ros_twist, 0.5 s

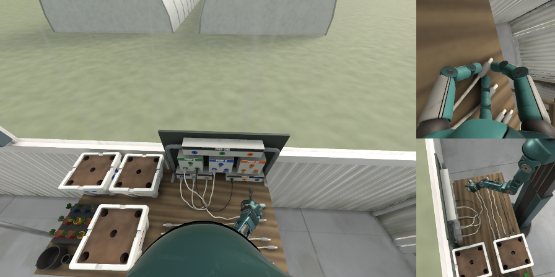R 341 -339 780, 10 -71 -70, -82 -46 35, 21, tips 0 -18 152, 17 10 153, -17 10 152. Base. Camera 108 -7 1694, 67 -7 -74, -10 -100 0

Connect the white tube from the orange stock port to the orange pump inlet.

twist: {linear: {x: 0.000, y: 0.000, z: 0.000}, angular: {x: 0.00, y: 0.00, z: 0.00}}
gripper: {position: 0.000}
thumb: {thumb_x: 0.000, thumb_y: 0.046, thumb_z: -0.012}
index: {index_x: 0.000, index_y: 0.000, index_z: 0.000}
middle: {middle_x: 0.037, middle_y: -0.025, middle_z: -0.017}
cmd_vel: {linear: {x: 0.000, y: 0.000}, angular: {z: 0.000}}
